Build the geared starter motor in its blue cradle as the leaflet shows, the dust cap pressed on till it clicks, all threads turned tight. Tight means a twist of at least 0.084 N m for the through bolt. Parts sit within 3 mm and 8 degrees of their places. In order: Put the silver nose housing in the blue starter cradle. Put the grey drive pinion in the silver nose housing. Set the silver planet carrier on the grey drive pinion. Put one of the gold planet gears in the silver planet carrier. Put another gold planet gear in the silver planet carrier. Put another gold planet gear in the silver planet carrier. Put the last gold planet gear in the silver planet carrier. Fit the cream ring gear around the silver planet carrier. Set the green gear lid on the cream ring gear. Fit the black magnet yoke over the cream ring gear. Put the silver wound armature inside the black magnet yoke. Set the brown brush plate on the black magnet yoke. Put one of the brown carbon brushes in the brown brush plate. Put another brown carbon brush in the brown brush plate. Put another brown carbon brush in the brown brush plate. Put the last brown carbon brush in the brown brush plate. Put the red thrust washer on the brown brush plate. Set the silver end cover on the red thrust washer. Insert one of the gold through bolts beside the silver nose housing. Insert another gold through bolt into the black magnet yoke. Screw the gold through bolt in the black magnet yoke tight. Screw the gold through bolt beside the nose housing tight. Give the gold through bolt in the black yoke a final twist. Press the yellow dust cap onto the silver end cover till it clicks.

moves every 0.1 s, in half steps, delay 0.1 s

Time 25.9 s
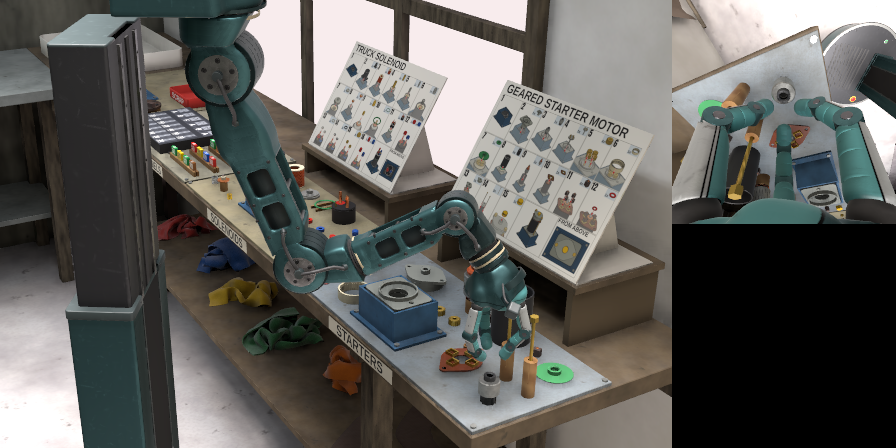C523 R564713607499600500407499537027t500478653i519511652m481511653e487679620

hold
hold
R500512496500502498500
R500526494
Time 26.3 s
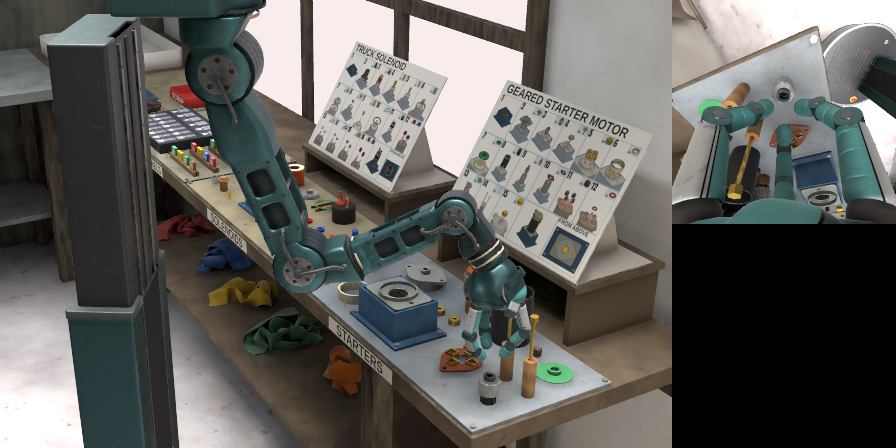C523 R564713607500600500407500537027t500478653i519511652m481511653e487679620

R500534494
R500536498
R500532500
R500522500
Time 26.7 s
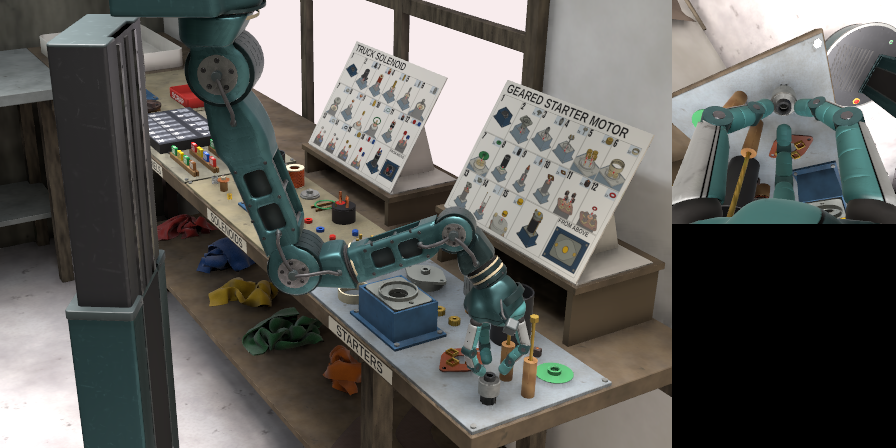C523 R564721606500600500407500538027t500478653i519511652m481511653e484679620

R500510500
R500502500
hold
R500500500
Rt500503500i498499500m503499500
Rt500505500i496498500m504497500
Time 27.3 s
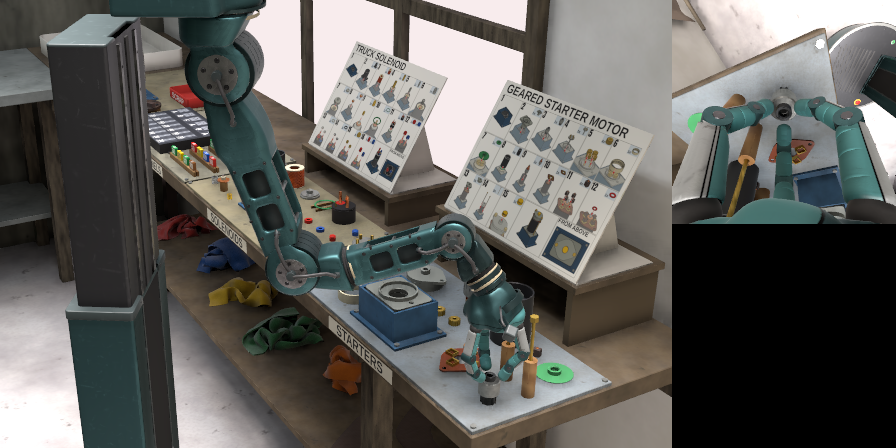C523 R564723606500600500407500538027t500478653i519511652m481511653e484680620

Rt500505500
Rt500505500i496498500m505497500
Rt500505500i496498500m505497500
Rt500505500i496498500m505497500
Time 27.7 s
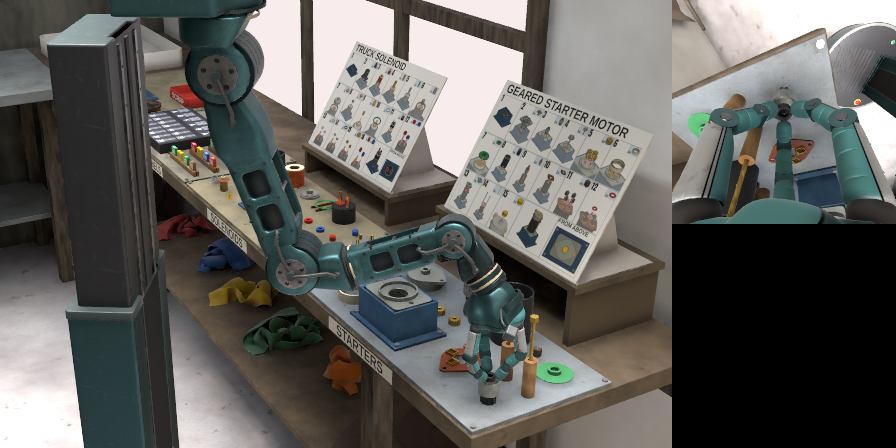C523 R564723606500600500407500538016t500484653i515509652m486508653e484680620

Rt500503500i496498500m501500500
Rt500500499i496498500m500500499
Rt500505498i496498498m507496497
Rt500507497i494496496m510494495
hold
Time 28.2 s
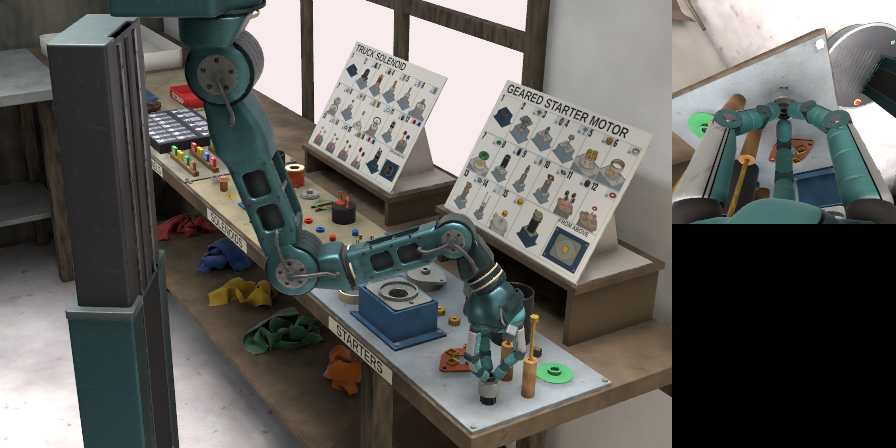C523 R564723606500600500407500538010t500487652i511507653m488507653e484680620

Rt500504498i495497497
Rt500504498i494496496m509495495
Rt500505498i492496496m510494495
Rt500506497i491495495m511494494
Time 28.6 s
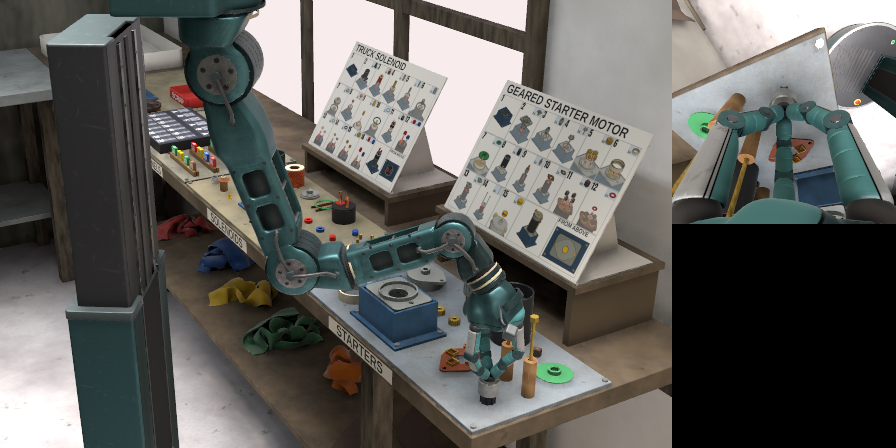C523 R564722606500600500407500538005t500491651i510506651m490506652e484680620

Rt500507496i490494494m512493493
Rt500508496i489494493m513493492
Ri488493493m514492492
Rt500509495i487493492m515491491
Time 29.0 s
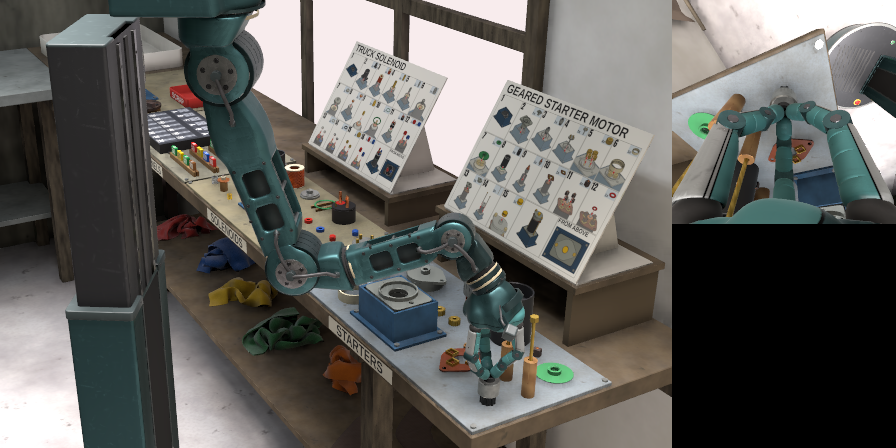C523 R564722606500600500407500538005t500491651i510506651m490506652e484680620

Rt500510494i486492491m516491490
R502500500t500511494i485491491m517490489
R500496502t500512493i484491489m518490488
R500490502i483490489m519489487
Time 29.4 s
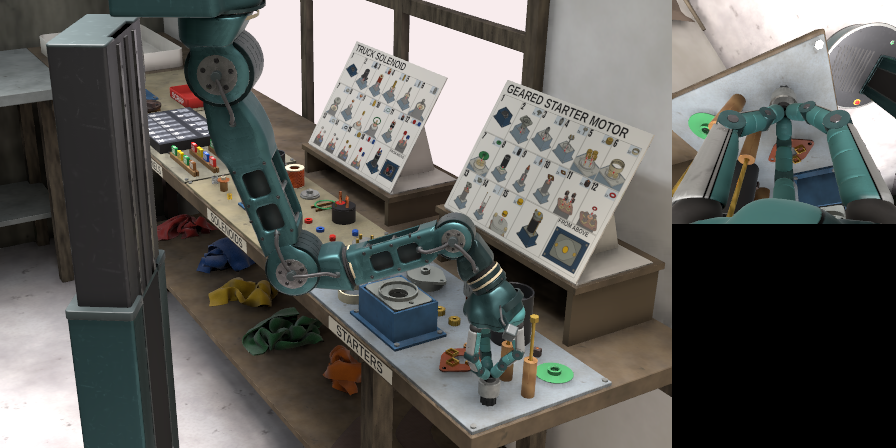C523 R564722606500600500407500538005t500491651i510506651m490506652e484680620

R502484500t500513492i482490488
R502478500t500514492i481489487m521488486
R498470502t500515491i480489486m522487484
R494442510500498500500i479488485
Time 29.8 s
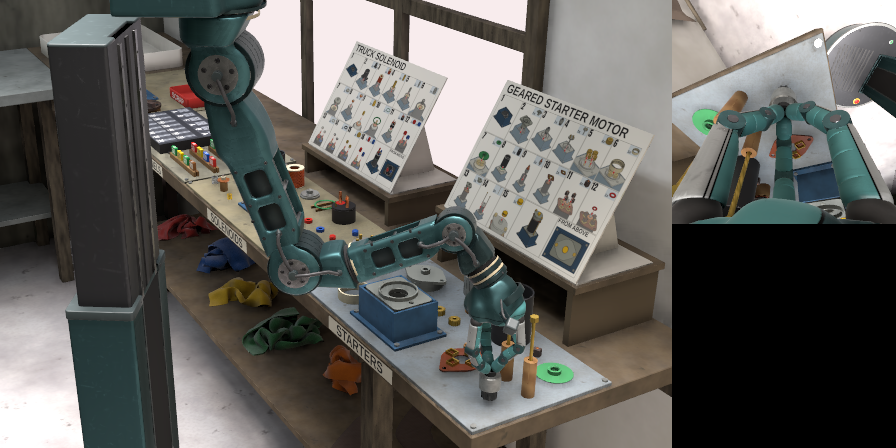C523 R564719606500600500407500538005t500491651i510506651m490506652e484679620

R487416524500496500500t500516490i478488484m524486482
R477412545500494500500t500517489i477487483
R464424565500494500500t500518489i477486482m525485480
R456442581500494500500
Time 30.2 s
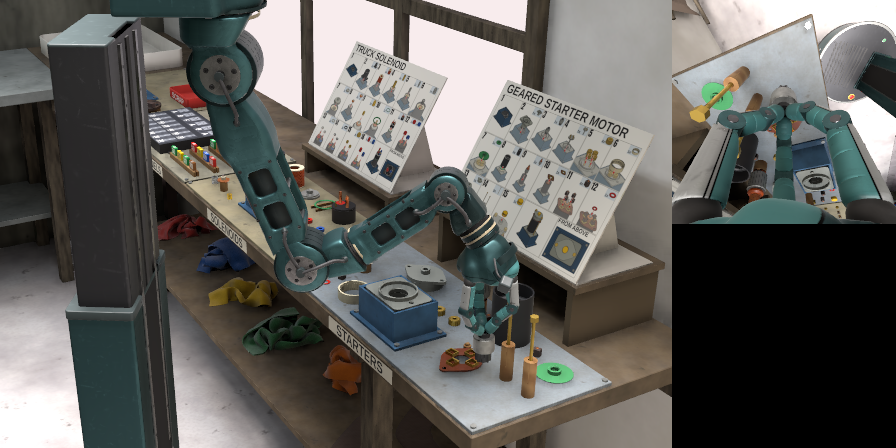C523 R561703613501600500406501535005t500491651i510506651m490506652e487679621

R452460591500494502500
R450478597500494502500
R450490597500494502500
R448496597500492502500
